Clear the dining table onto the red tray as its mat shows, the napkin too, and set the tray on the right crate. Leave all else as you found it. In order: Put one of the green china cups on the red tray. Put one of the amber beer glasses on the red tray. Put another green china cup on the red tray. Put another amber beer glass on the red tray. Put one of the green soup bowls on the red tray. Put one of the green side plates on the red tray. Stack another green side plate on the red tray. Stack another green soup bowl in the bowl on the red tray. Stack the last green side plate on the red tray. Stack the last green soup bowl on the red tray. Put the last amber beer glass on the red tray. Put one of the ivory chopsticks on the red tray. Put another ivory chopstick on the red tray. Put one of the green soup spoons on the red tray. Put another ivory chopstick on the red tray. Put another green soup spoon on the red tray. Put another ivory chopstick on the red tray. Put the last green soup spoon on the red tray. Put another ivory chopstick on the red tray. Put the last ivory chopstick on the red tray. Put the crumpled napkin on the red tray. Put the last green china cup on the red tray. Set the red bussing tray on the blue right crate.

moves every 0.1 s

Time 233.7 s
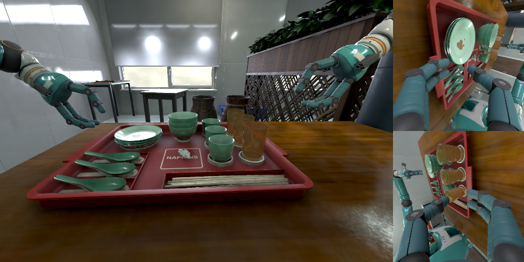C521 R572510348424565500565576500033t500474645i512524646m488524647e623467274 L429527350577564500564423501034t500526646i512475646m488475646e385484275 E500521

hold
hold
hold
hold
hold
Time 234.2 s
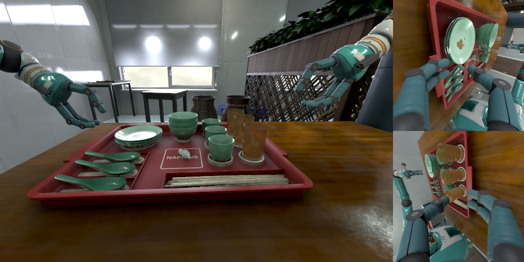C521 R572510348424565500565576500033t500474645i512524646m488524647e623467274 L429527350577564500564423501034t500526646i512475646m488475646e385484275 E500521

R493511501500499500500
R484522502500498500500
R479530502500497500500
R478531503500497500500
